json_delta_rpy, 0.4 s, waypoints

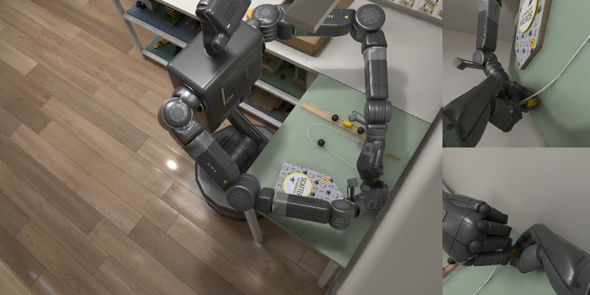R 601 78 24, -39 69 -61, 87 50 0, 7, tips 15 32 124, 15 63 125, 6 45 63, -10 42 56, -22 42 51. L 600 83 60, 61 -3 -79, 6 100 0, 0, tips 18 -40 107, 20 -52 108, 6 -45 63, -10 -43 56, -22 -42 51. Base. Camera 674 -471 1283, -40 23 -89, 73 66 -16

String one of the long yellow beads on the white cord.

{"right": {"position": {"x": 0.0, "y": -0.1, "z": 0.0}, "grip": 0.00, "thumb": {"thumb_x": 0.7, "thumb_y": 8.2, "thumb_z": -2.2}, "index": {"index_x": 0.8, "index_y": -7.3, "index_z": -2.4}, "middle": {"middle_x": 0.0, "middle_y": 0.1, "middle_z": 0.0}, "ring": {"ring_x": -0.1, "ring_y": -0.1, "ring_z": 0.5}, "little": {"little_x": 0.7, "little_y": -0.8, "little_z": 0.5}}, "left": {"position": {"x": 0.0, "y": 0.1, "z": -10.9}, "rotation": {"roll": 0.1, "pitch": -0.3, "yaw": 0.0}, "grip": 0.01, "thumb": {"thumb_x": 0.7, "thumb_y": -6.2, "thumb_z": -3.4}, "index": {"index_x": 0.7, "index_y": 5.8, "index_z": -3.4}, "middle": {"middle_x": 0.0, "middle_y": 0.7, "middle_z": 0.1}, "ring": {"ring_x": -0.1, "ring_y": -0.3, "ring_z": -0.2}, "little": {"little_x": 0.4, "little_y": 0.0, "little_z": 0.0}}, "base": {"forward": 0.0, "left": -0.1, "turn_left": 0.0}}
